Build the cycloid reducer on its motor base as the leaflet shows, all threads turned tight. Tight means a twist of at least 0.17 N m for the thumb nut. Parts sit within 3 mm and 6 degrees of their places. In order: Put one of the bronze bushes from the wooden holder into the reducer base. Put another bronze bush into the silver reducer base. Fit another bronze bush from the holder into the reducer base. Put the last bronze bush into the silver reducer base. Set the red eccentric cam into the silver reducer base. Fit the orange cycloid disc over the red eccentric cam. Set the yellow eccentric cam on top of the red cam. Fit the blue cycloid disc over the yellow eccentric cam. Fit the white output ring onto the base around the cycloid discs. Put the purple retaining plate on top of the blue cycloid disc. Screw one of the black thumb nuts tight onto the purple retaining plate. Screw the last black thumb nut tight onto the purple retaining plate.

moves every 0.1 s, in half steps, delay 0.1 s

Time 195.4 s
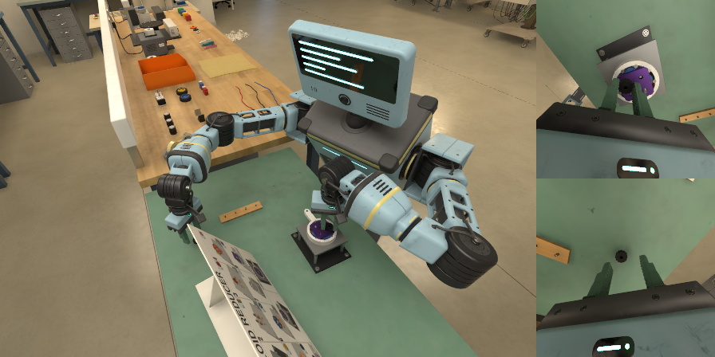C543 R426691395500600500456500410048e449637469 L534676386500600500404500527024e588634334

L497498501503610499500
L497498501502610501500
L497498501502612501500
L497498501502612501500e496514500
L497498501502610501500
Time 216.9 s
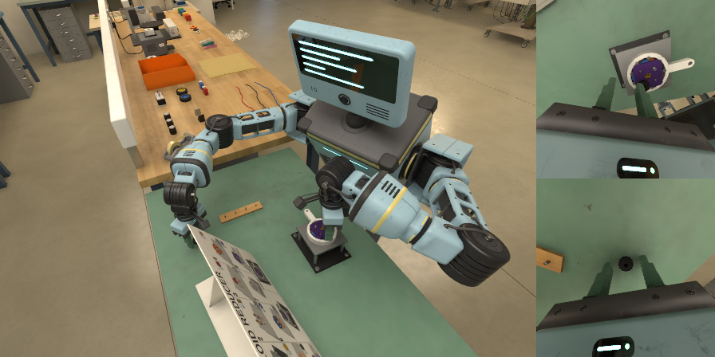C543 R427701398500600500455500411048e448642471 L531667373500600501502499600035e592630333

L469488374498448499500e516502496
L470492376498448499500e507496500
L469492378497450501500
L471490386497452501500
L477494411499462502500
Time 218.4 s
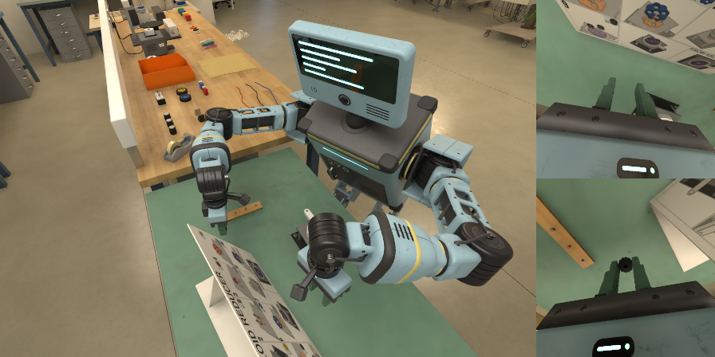C543 R455685396499600500521500402023e448635472 L520663329500600500442500581035e593629333

R620468495503418499500
R620468495500418500500
R621468494500418500500
R620468495500418500500e533476450
R620468495500418500500
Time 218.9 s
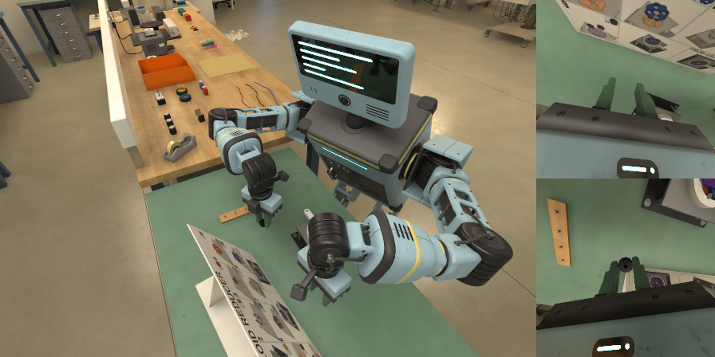C543 R488676393500600500584500445023e453630463 L520663329500600500442500581035e593630333

R620470495501418498500
R619476494503420499500
R617488493500422500500
R598504494500430500500
R555526497500448500500
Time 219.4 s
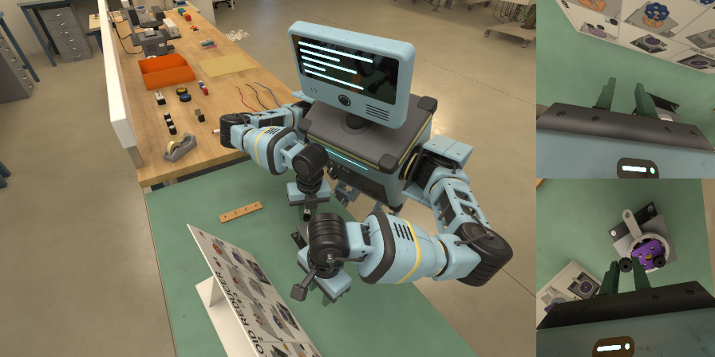C543 R520670391500600500598500518023e466626447 L520663329500600500442500581035e593630333

R517534498500468500500
R500522500501486498500
hold
hold
hold
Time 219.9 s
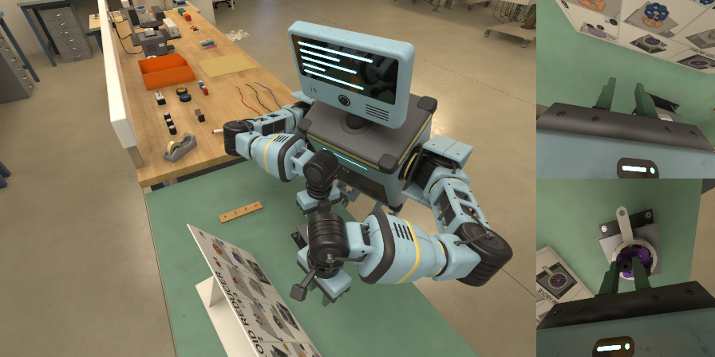C543 R524675391500600500593500538023e469629443 L520663329500600500442500581035e593630333

R500500500
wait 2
R500502500
R501504498
R501506498e499496502
R501508498
R500508500497500501500
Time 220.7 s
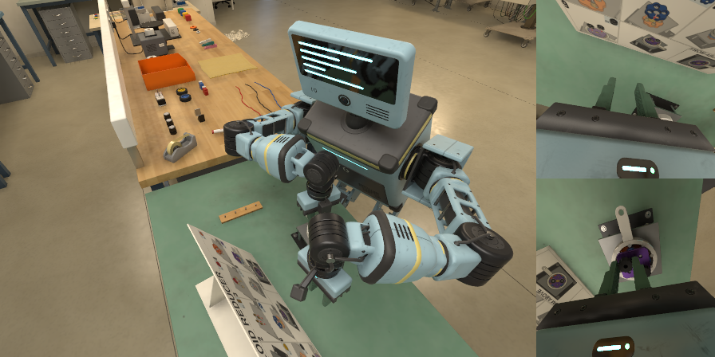C543 R524676391500600500593500537023e469629442 L520663329500600500442500581035e593629333

R500508500 L500502500
R500506500500500500500
hold
R500500500
hold
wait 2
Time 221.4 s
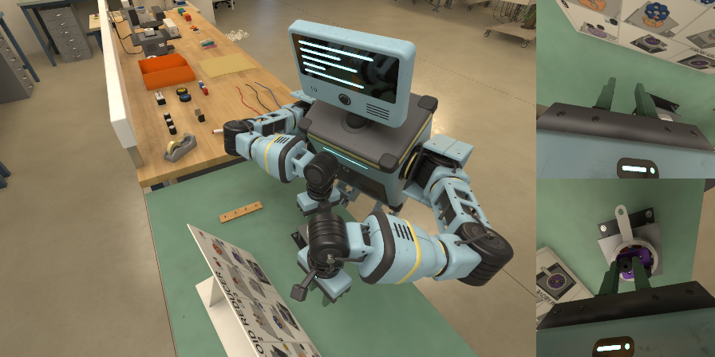C543 R524677391500600500593500537023e468629443 L520664329500600500442500581035e593629333

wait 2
R500500500500546500500
R499502497501594498500
R499502497501612498500
R499502497500614500500e501480505
R499502497498614499500
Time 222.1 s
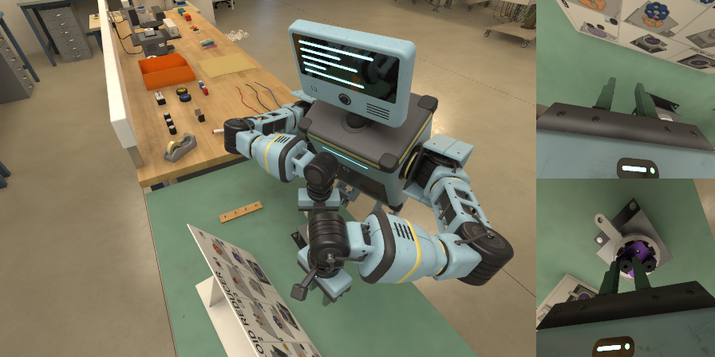C543 R524677391500600500599500483023e469628443 L520663329500600500442500581035e593629333

R499502497498616499500
R499502497500612500500e502474508
R499502497500612500500
R499502497498614499500
R499502497498614499500
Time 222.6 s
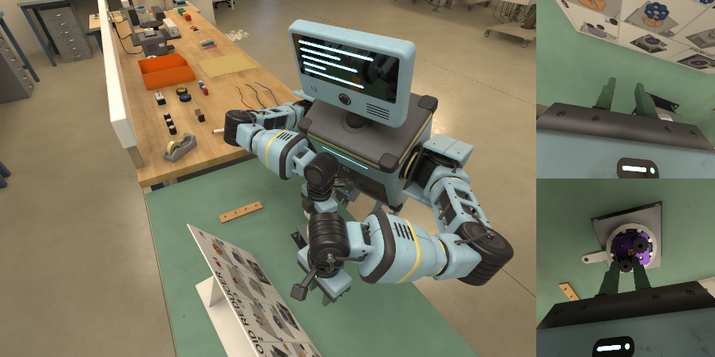C543 R524677391500600500533500406023e470621444 L520663329500600500442500581035e593629333

R497502498500612500500e508472507
R498502499499614502500
R498502499499614502500
R498502499500612500500
R498502499500612500500e514466508
